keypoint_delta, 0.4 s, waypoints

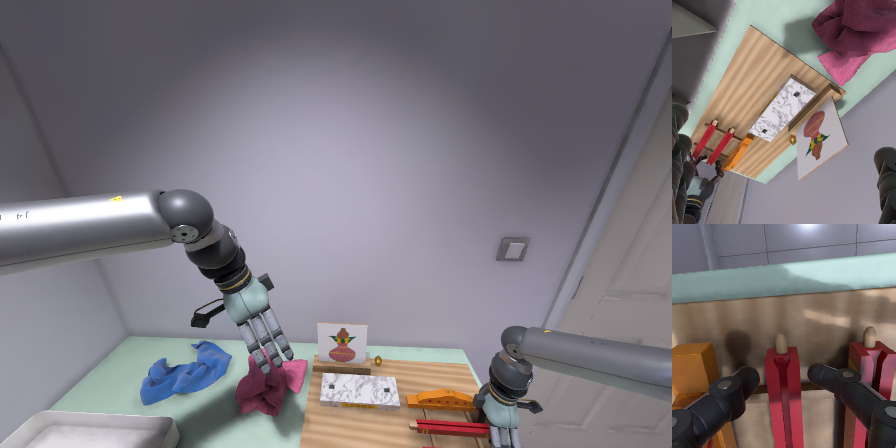R 410 741 364, 0 100 0, -6 0 -100, 34, tips 0 -27 145, 23 98 133, 0 25 146, -23 99 132. L -146 393 368, 26 96 13, -45 0 89, 126, tips 0 76 145, 23 -74 147, 0 -74 147, -23 -74 147. Base. Camera 779, 0 36 93, 100 0 0

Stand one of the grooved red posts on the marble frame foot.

R500500500500500492501500507t500503500i500505495m500497500r500503497 L500500500 B500500500
